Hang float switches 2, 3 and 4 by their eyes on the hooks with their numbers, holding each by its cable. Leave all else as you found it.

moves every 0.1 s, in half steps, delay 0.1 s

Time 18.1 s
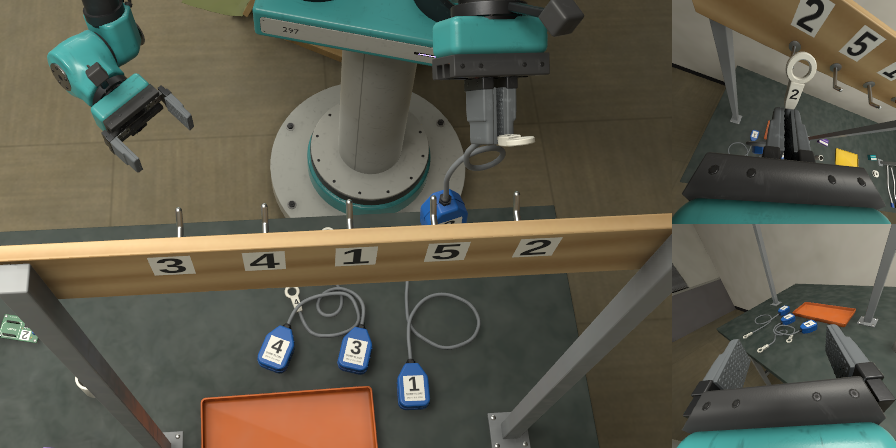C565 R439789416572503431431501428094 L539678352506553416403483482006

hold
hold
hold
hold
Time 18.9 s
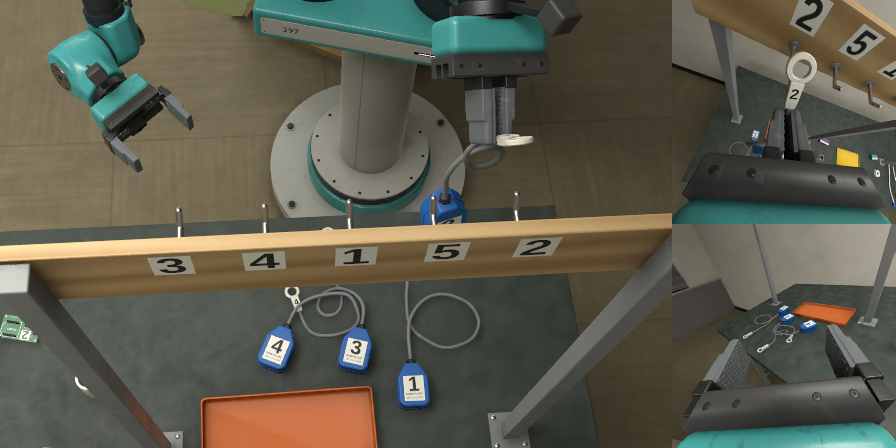C565 R439789416572503431431501428094 L539678352506553416403483482006

hold
hold
hold
hold
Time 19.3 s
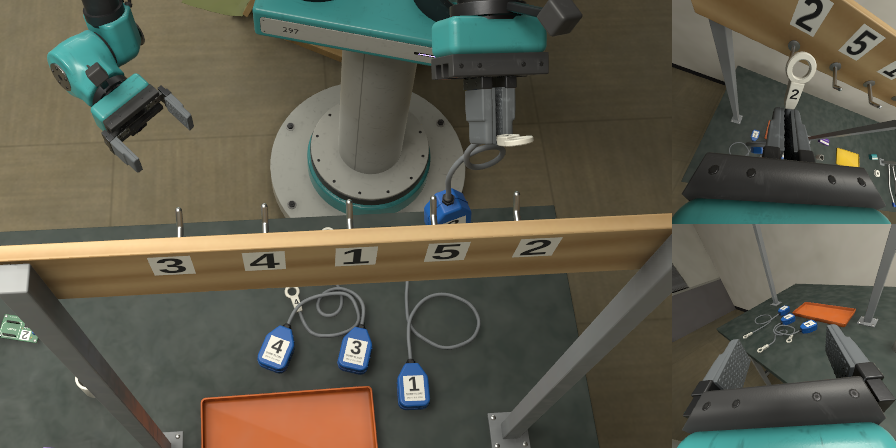C565 R439789416572503431431501428094 L539678352506553416403482482006

hold
hold
hold
hold
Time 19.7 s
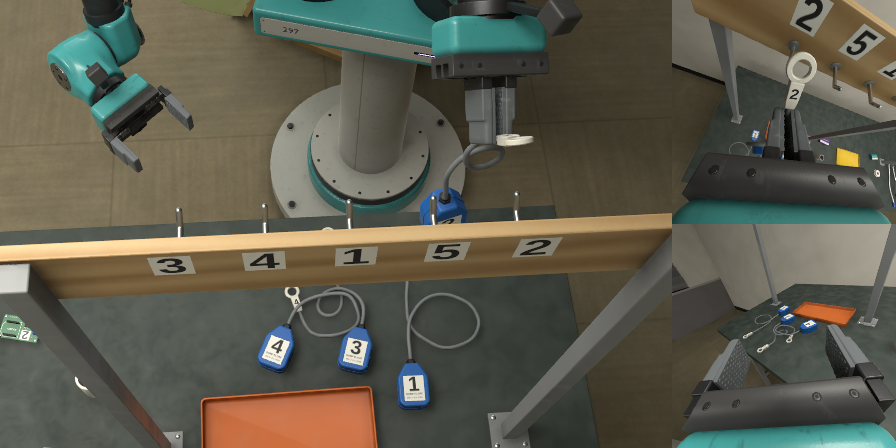C565 R439789416572503431431501428094 L539678352506553416403482482006

hold
hold
hold
hold
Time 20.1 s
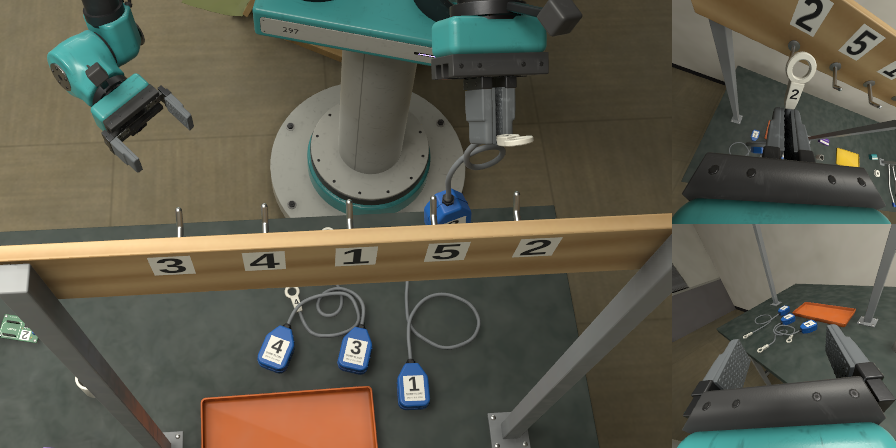C565 R439789416572503431431501428094 L539678352506553416403482482006

hold
hold
hold
hold
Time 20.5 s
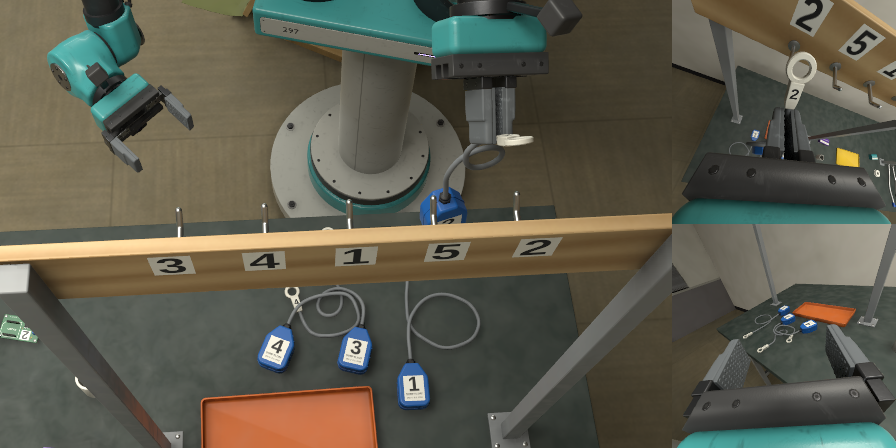C565 R439789416572503431431501428094 L539678352506553416403482482006

hold
hold
hold
hold
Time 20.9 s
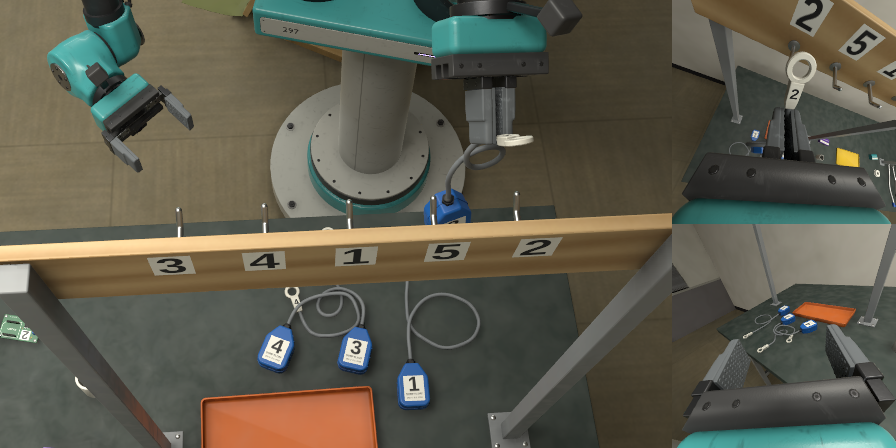C565 R439789416572503431431501428094 L539678352506553416403482482006

hold
hold
hold
hold
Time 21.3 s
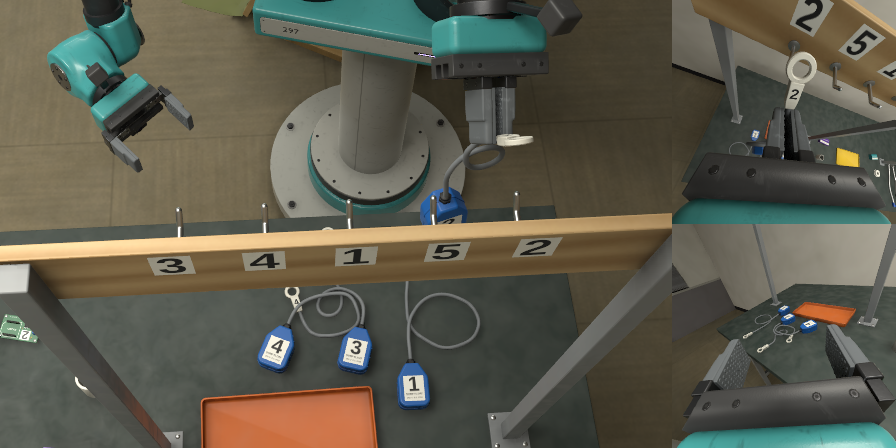C565 R439789416572503431431501428094 L539678352506553416403482482006

hold
hold
hold
hold
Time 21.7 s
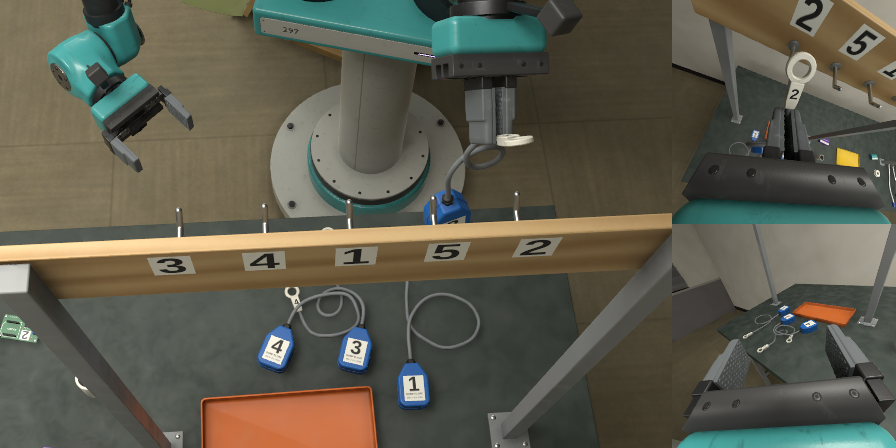C565 R439789416572503431431501428094 L539678352506553416403482482006

hold
L502504499
L503508496
L502514492
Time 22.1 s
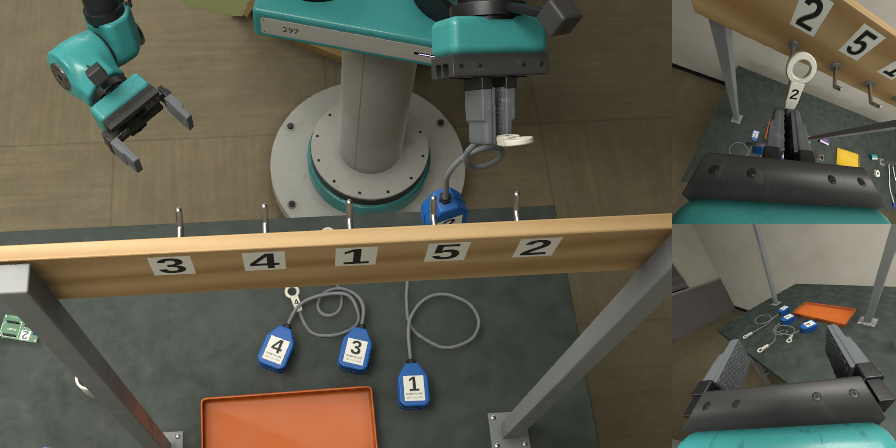C565 R439789416572503431431501428094 L539679352506553416403482482006

L500520488
L501522486
L501518486
L500512488
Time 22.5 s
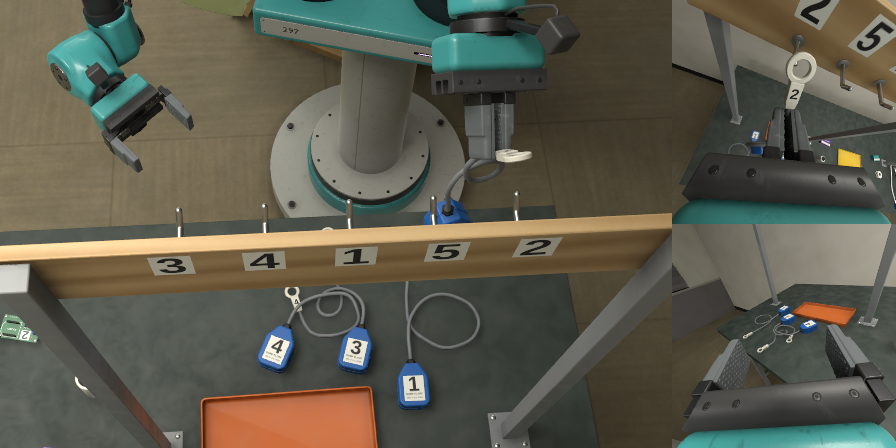C565 R439789416572503431431501428094 L540683349506553416403482482006

L500508491
L501508490
L501510486
L500510484
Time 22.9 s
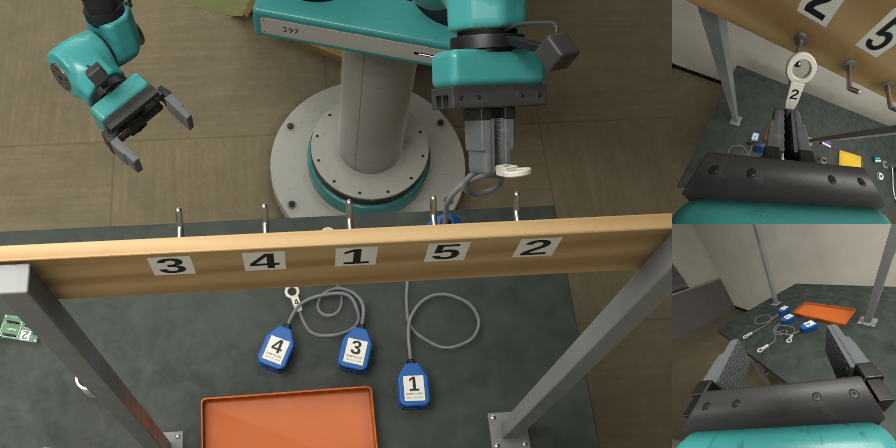C565 R439789416572503431431501428094 L540685347506553416403482482006

L501510486
L502510487
L502512487
L499512487
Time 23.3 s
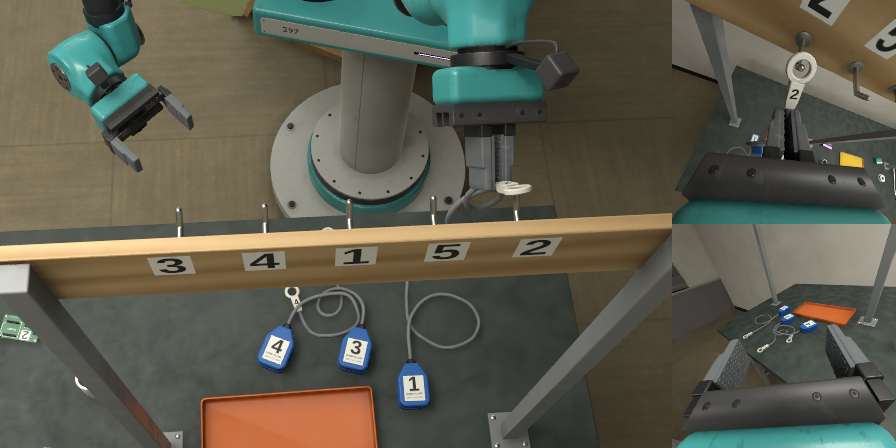C565 R439789416572503431431501428094 L540687344506553416403482482006

L499512487
L500508484
L503502480
L503500480
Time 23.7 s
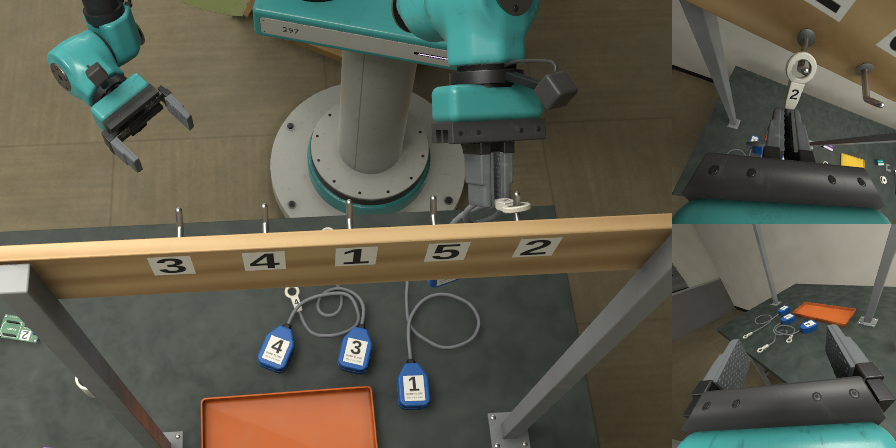C565 R439789416572503431431501428094 L540689340506553416403482482006

L503502480499500498500
L505504481487500493500
L508508482473500488500
L509510483466500485500
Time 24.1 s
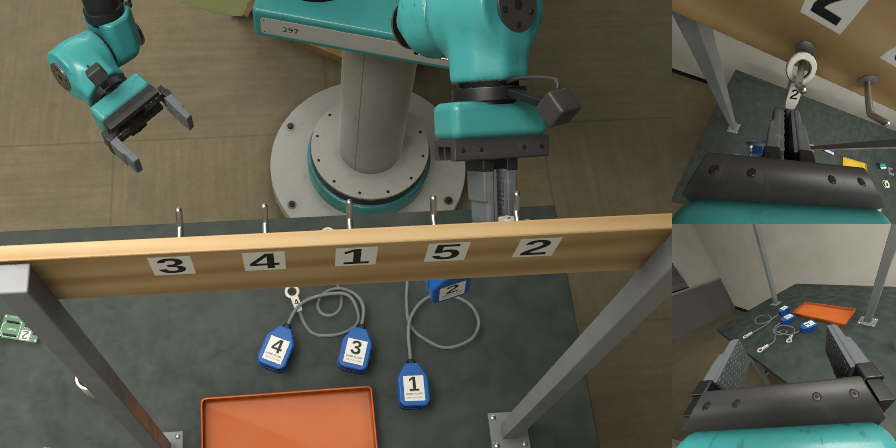C565 R439789416572503431431501428094 L542690336509544411402486483006

L506510483466500485500
L505508481466500485500
L507508480469502485500
L503506489481502490500
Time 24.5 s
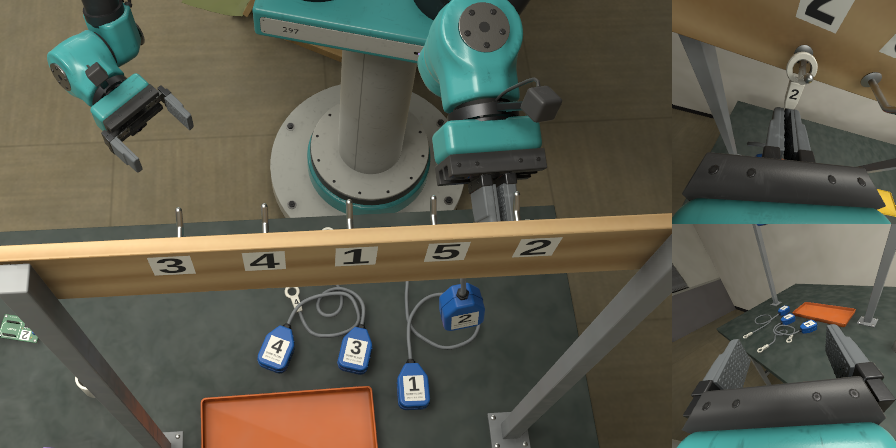C565 R439789416572503431431501428094 L543692332513520403401494485006

hold
L500498500
hold
hold
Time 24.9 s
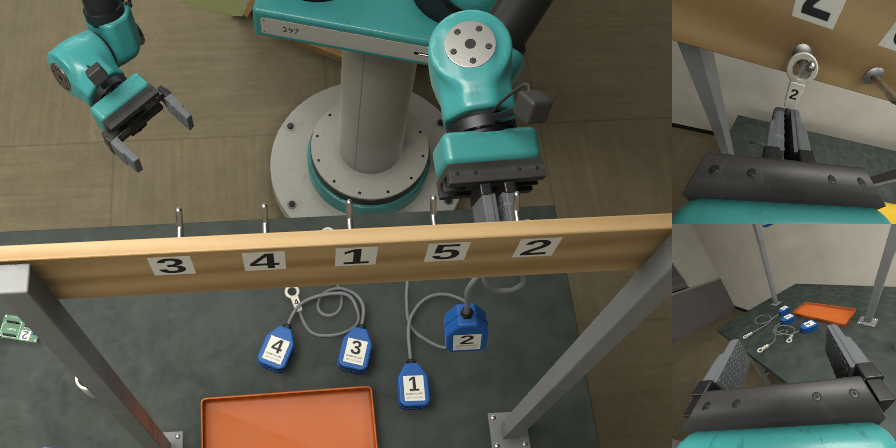C565 R439789416572503431431501428094 L543693331513517402401495486006

hold
hold
hold
hold
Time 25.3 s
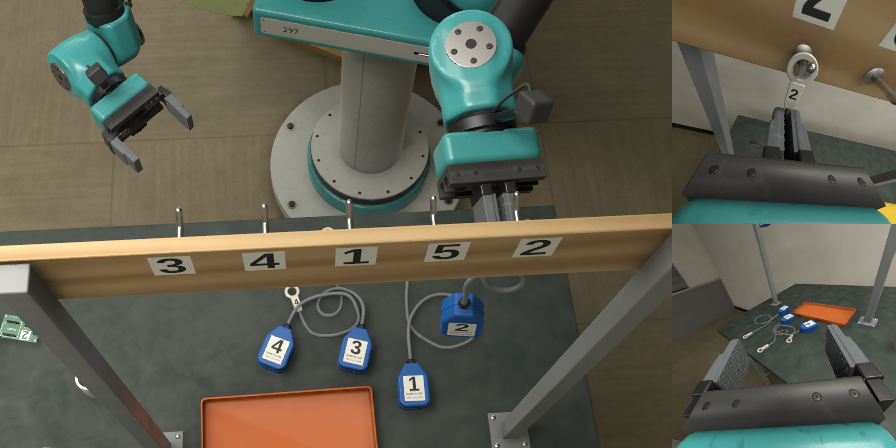C565 R439789416572503431431501428094 L543693331513517402401495486006

hold
hold
hold
hold
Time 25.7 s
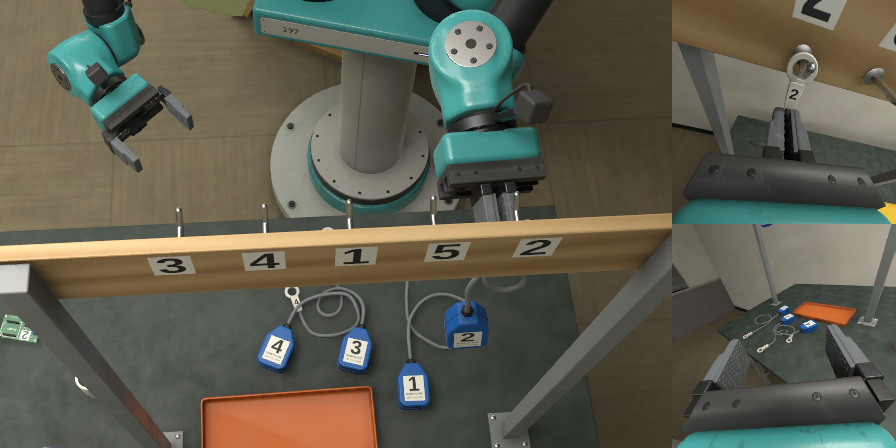C565 R439789416572503431431501428094 L543693331513517402401495486006

hold
hold
hold
hold
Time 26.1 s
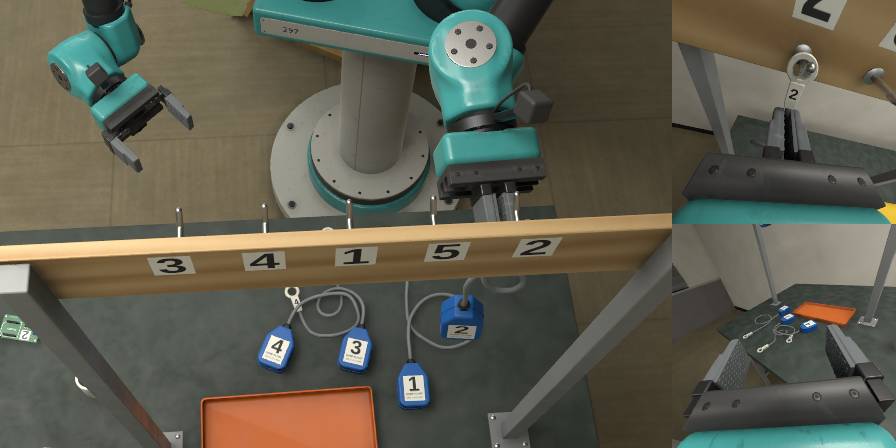C565 R439789416572503431431501428094 L543693331513517402401495486006

hold
hold
hold
hold
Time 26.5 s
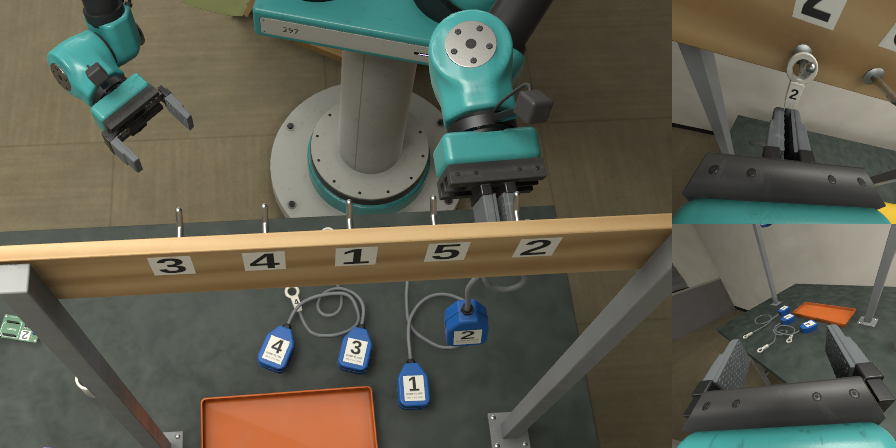C565 R439789416572503431431501428094 L543693331513517402401495486006

hold
hold
hold
hold
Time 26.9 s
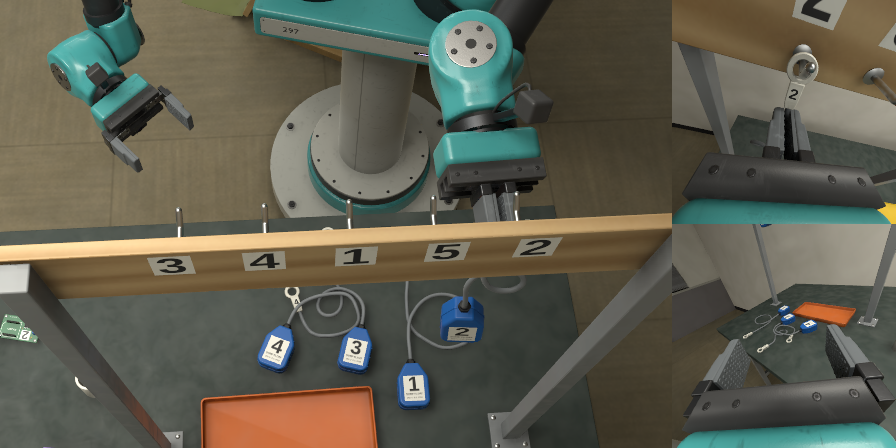C565 R439789416572503431431501428094 L543693331513517402401495486006

hold
hold
hold
hold
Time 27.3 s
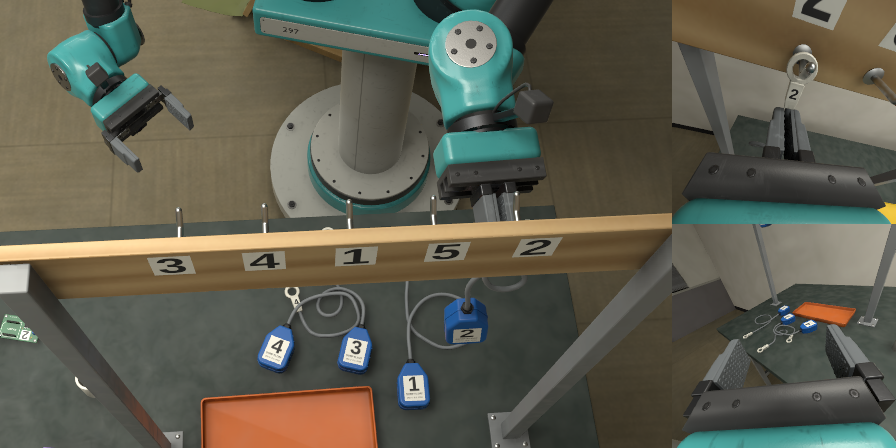C565 R439789416572503431431501428094 L543693331513517402401495486006

hold
hold
hold
hold
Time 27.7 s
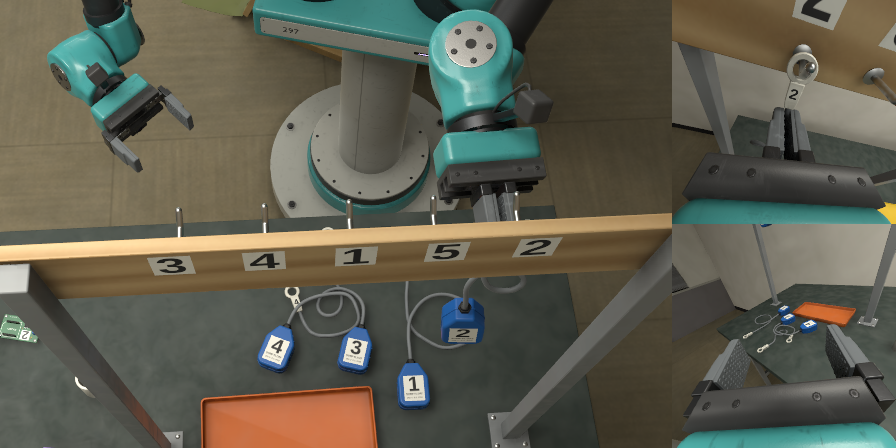C565 R439789416572503431431501428094 L543693331513517402401495486006

hold
hold
hold
hold
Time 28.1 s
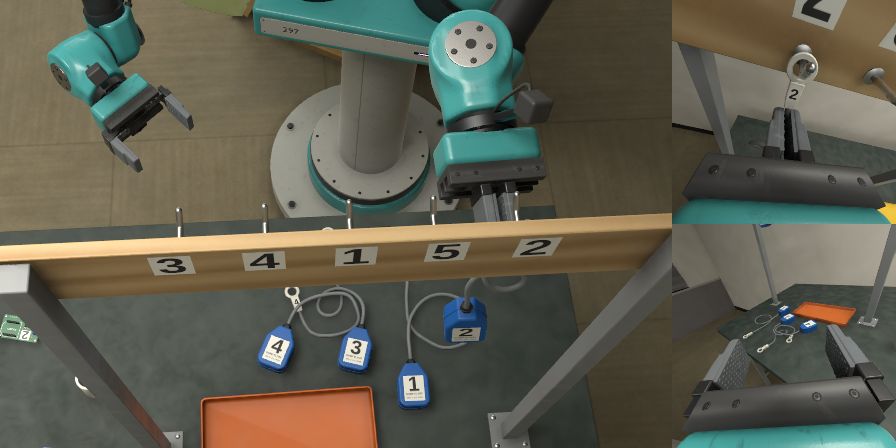C565 R439789416572503431431501428094 L543693331513517402401495486006

L500500500500500500526
hold
hold
hold
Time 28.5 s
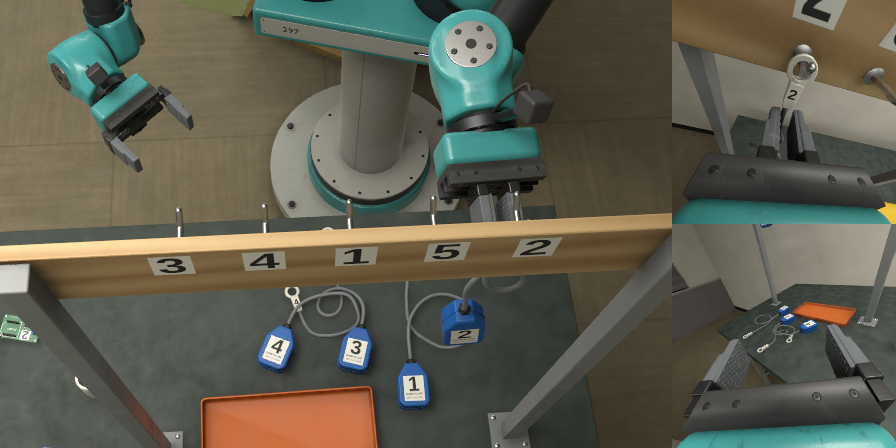C565 R439789416572503431431501428094 L543693331513517402401495486022

hold
hold
R500500500500500500460
R506502499503500501460 L499500510
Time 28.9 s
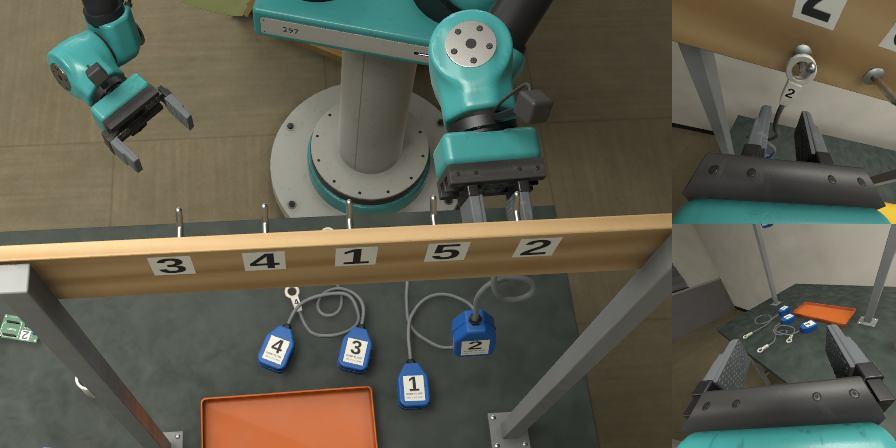C565 R439789416572503431431501428091 L543693331513517402401495486032

R515504494508502502460 L497500523502502499500
R528510489516504507463 L497500543503506498500
R541516484523508512500 L494506563505508497500
R552520478529508516500 L493508577506510494500
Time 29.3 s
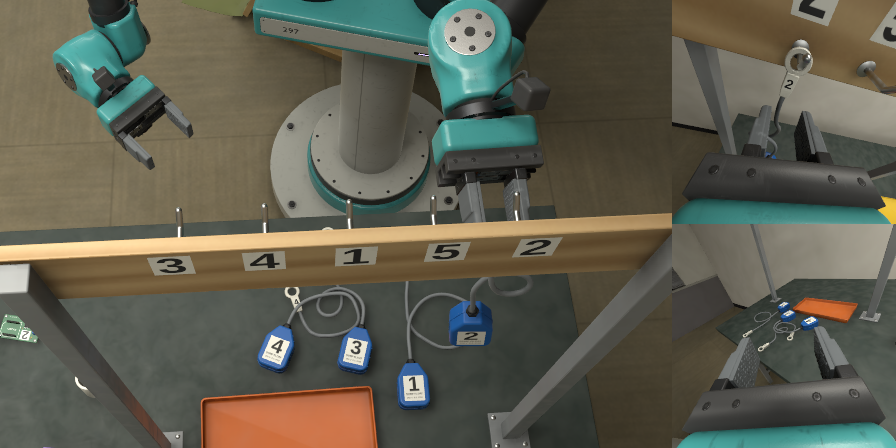C565 R445792414569514429428505431055 L542693341510519402401497490032

R555522476532508516500 L490514581508510493500
R558522477532508516500 L493518582509510495500
R556524478532508516500 L494520575507510496500
R556524478532510516500 L494516559505508497500
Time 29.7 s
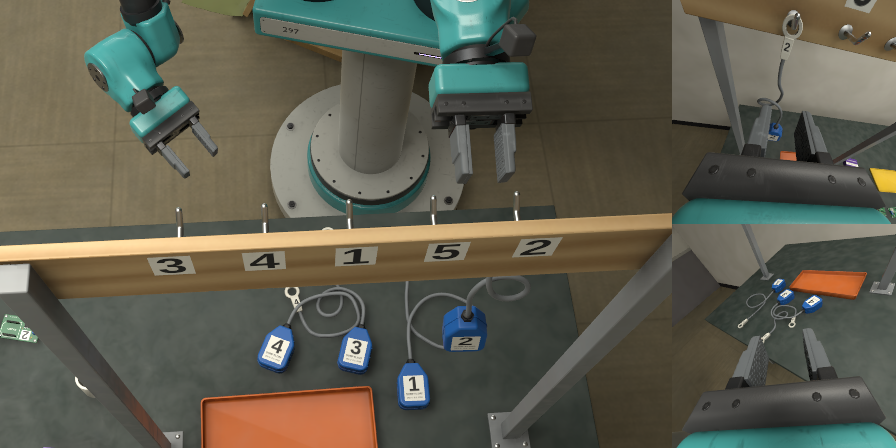C565 R457797409562539432423512437045 L540697358503524403400501497032

R556524478532510516500 L495512540505504497500
R557526479533508518500 L497506520503502498500
R557528479533510518500 L498502508
R554528479532510516500
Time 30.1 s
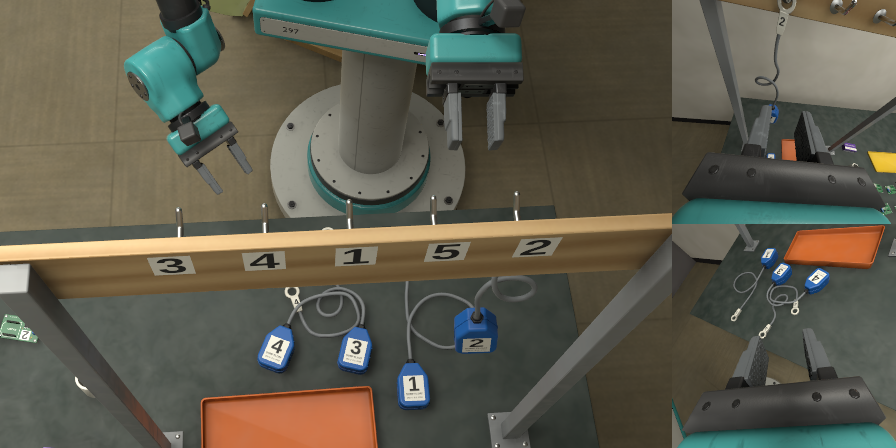C565 R468802405553559439418516445045 L539698364501526403400502499032

R553528480531510515500
R549528481531512515500
R550530483533514514500 L502500499
R546528483531514515500
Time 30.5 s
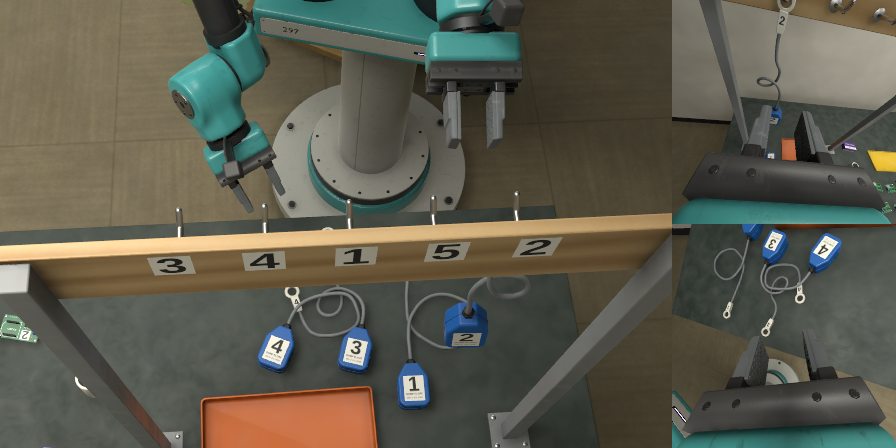C565 R479808400540578451412518457045 L539698364501526403400502499032

R546530483529514516500
R542532485528516517500
R540534485528518517500
R538536486526520518500
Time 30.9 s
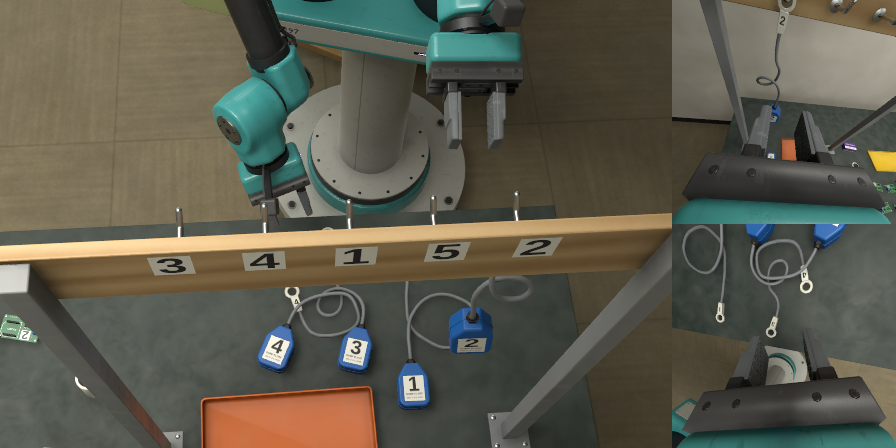C565 R489815397526591466406516471045 L539698364501526403400502499032

R536538487526520518500
R533540489526520518500
R529542491527520515500
R524544493526520513500
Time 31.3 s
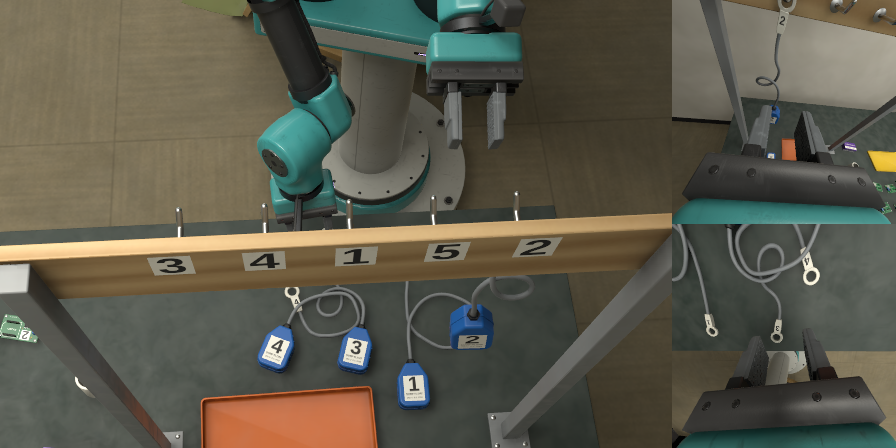C565 R496823395510598482401508488045 L539698364501526403400502499032

R517544497525520511500
R511538499519516510500
R506534499513510507500
R502520499
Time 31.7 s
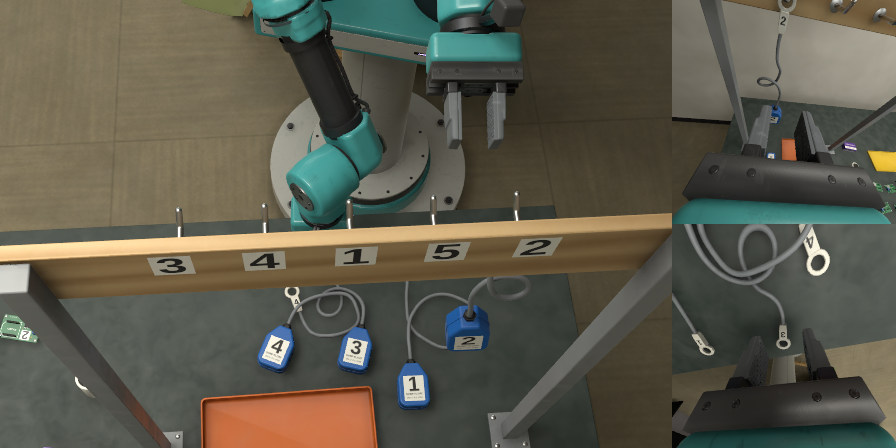C565 R500832394501600498400501502045 L539698364501526403400502499032

R500510500
R500500500500500500500
hold
hold
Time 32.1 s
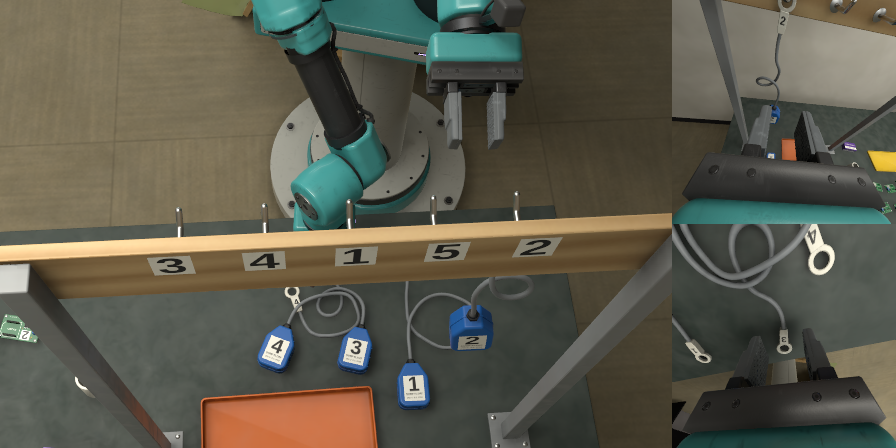C565 R500834394500600500400500503045 L539698364501526403400502499032

R498504488488502500473
R497508474476502502500
R496512472473502501500
R497514474475502500500
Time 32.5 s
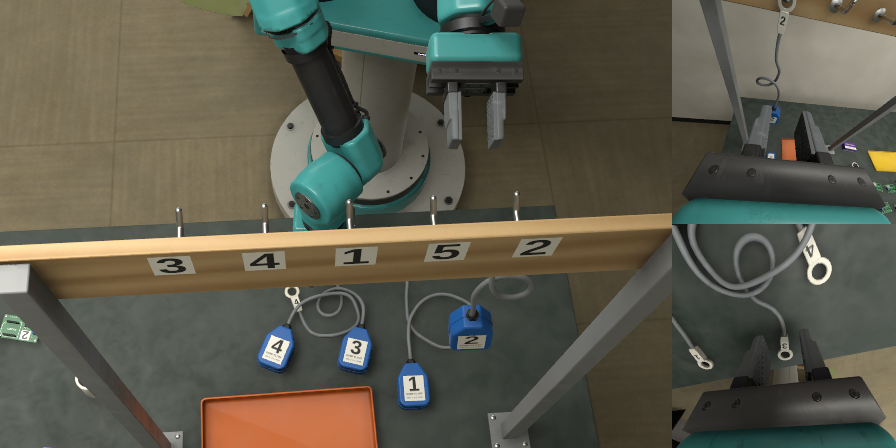C565 R500835390499599489400499504029 L539698364501526403400502499032

R501518481479500500500
R502524492
R502526499
R500524500499500498500
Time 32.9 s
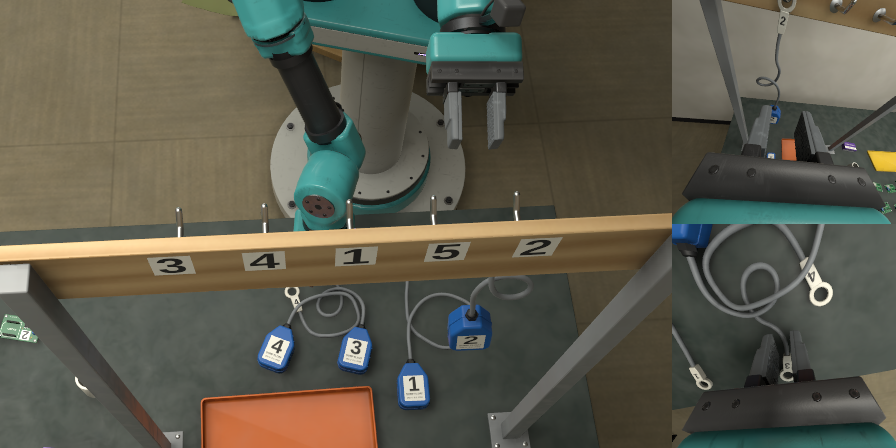C565 R500840387499597478400500504018 L539698364501526403400502499032

R500520500
R500514500
R500508500
hold
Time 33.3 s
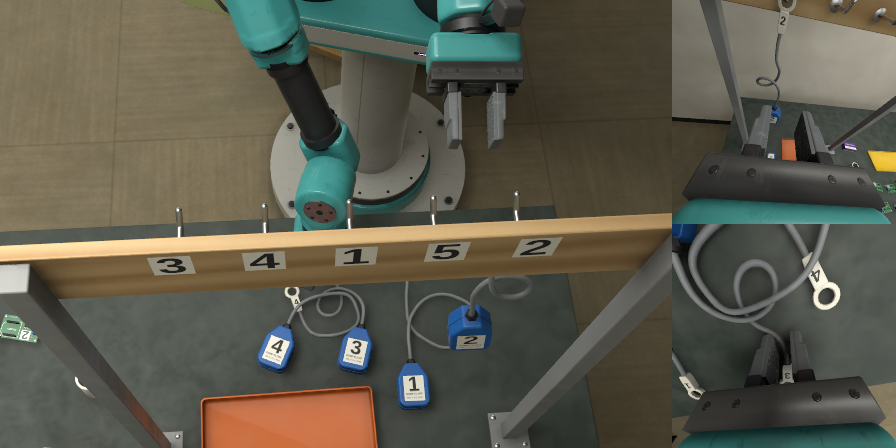C565 R500843387499597478400500505018 L539698364501526403400502499032

hold
R500504500
R500502500500500500482
hold
hold
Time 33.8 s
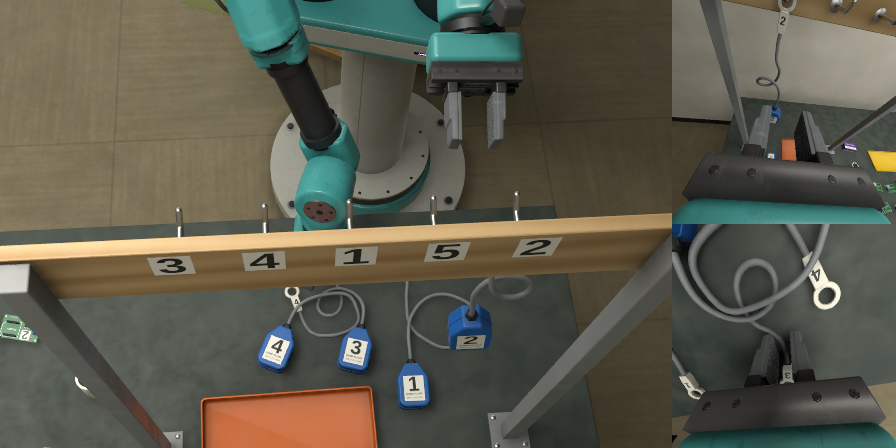C565 R500843387499597478400500505012 L539698364501526403400502499032

hold
L500500500
R506500503
R514498508
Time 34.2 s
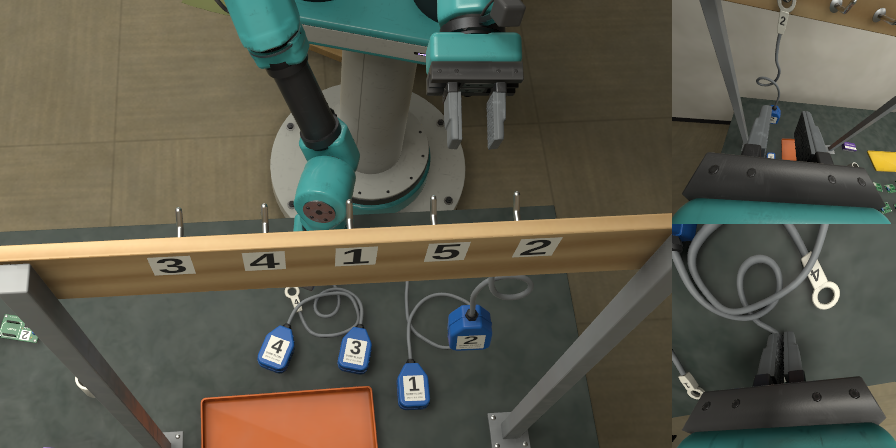C565 R500843388499597478400500504005 L539698364501526403400502499032

R524496519
R532494524
R536494528
R540496530
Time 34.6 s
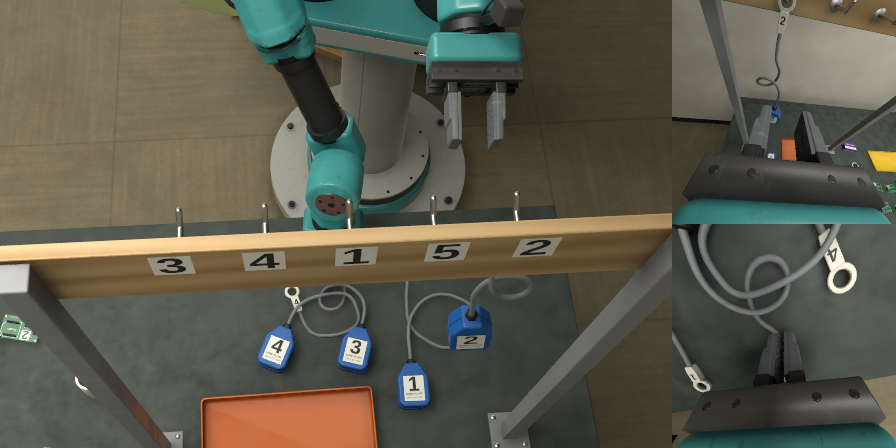C565 R505842392499597478400500505005 L539698364501526403400502499032

R541494532
R540494530
R539492529500500500500
R536492528
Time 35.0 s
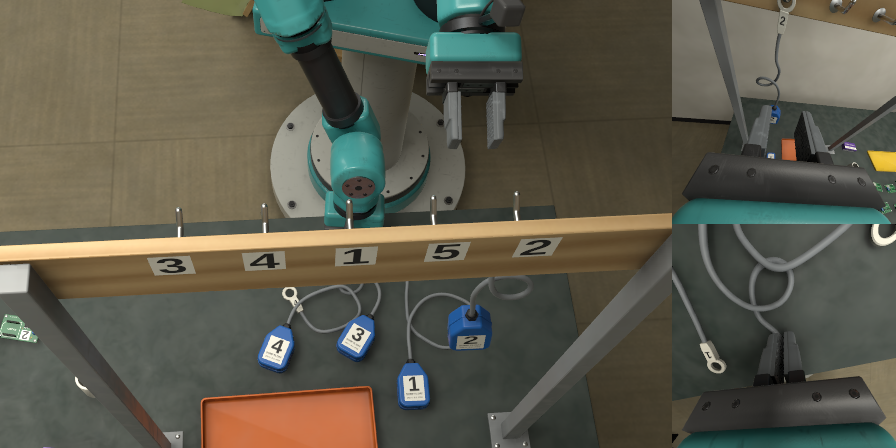C565 R515841399499597478400500505005 L539698364501526403400502499032

R526492522
R517496514
hold
hold
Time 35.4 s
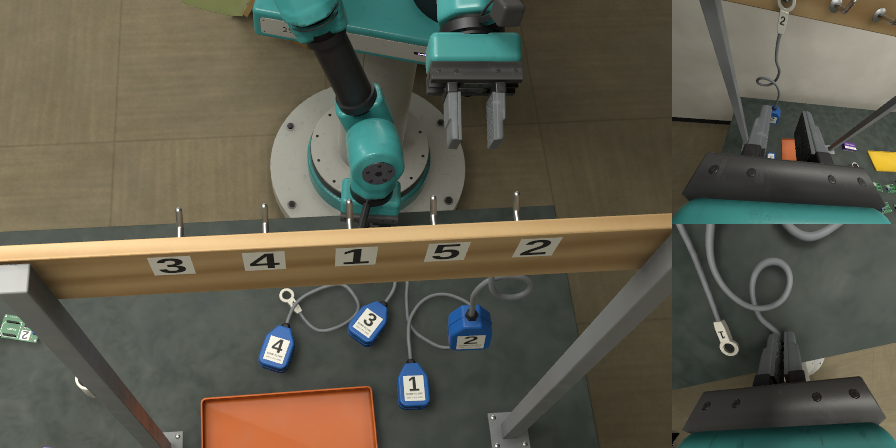C565 R519840403499597478400500505005 L539698364501526403400502499032

hold
hold
R500488500498498501500
R500474500496494500500
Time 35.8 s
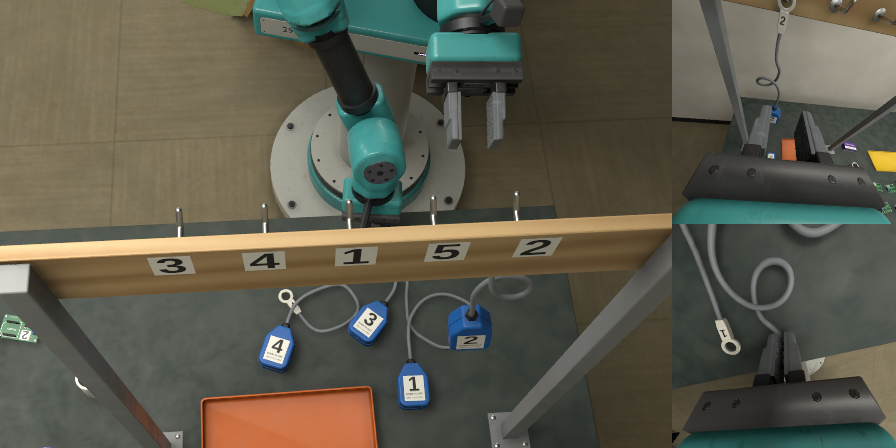C565 R519839403499597478400500504005 L539698364501526403400502499032

R501456497494486501500
R502444495493478504500
R500432488491470505500
R501426481490466506500
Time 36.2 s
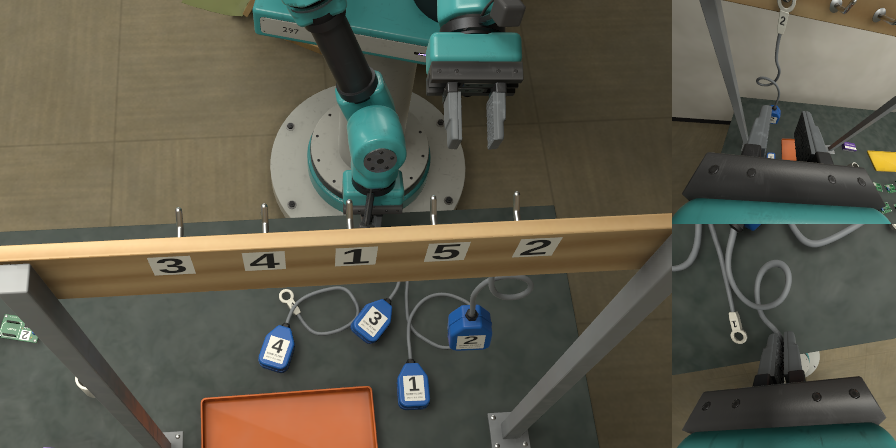C565 R519829402500596473400498491005 L539698364501526403400502499032

R500426472487466505500
R500426463485466506500
R501428456484468509500
R502428451484468509500
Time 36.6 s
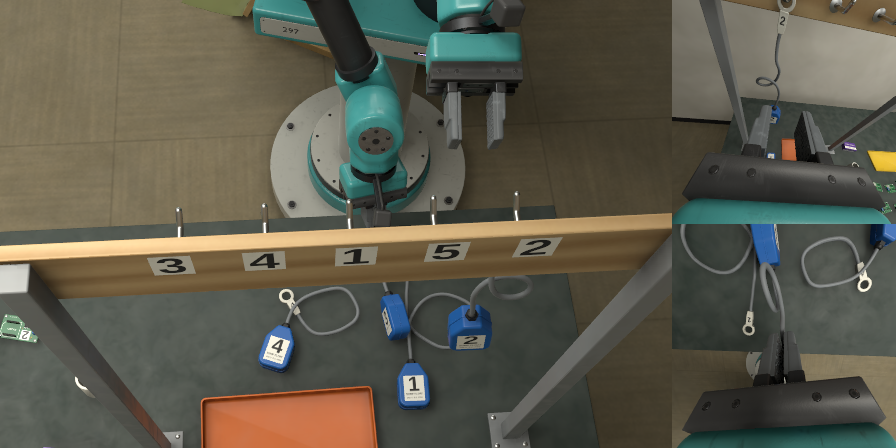C565 R519813395505593464406492467005 L539698364501526403400502499032

R500428452484468509500
R500426454483468510500
R500424459481468511500
R502424462482468513500
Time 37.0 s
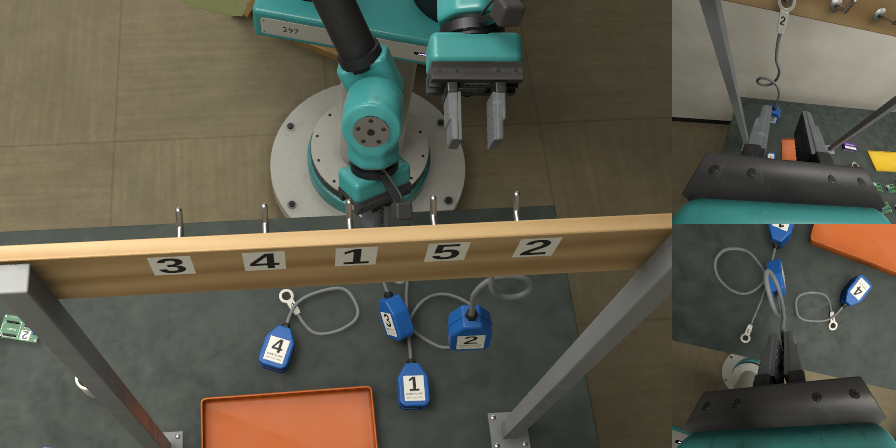C565 R520797385508588454418480447005 L539698364501526403400502499032

R502422467484468512500
R500422472484470512500
R501420477482470513500
R502418478481470515500
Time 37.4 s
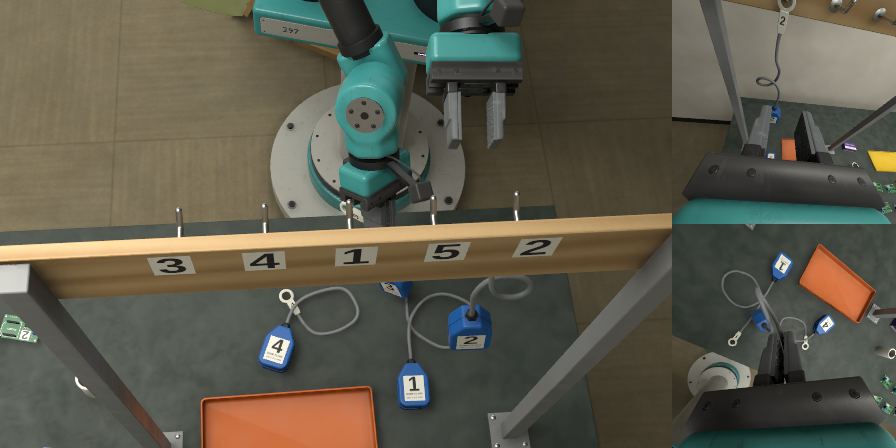C565 R520778378513582444437463432005 L539698364501526403400502499032

R501420481481472515500
R496418481481472515500
R490420483481472515500
R485418481482472517500
